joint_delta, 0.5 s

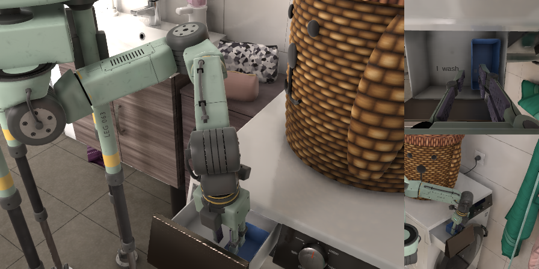R joints -99 103 89 117 -96 -94 36, 530 314 804, -11 15 -98, 81 59 0, 29. Torso joints 569. Camera 983 113 1379, -79 27 -56, 33 94 -1

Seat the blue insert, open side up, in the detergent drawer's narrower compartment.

R498572398455397433527561
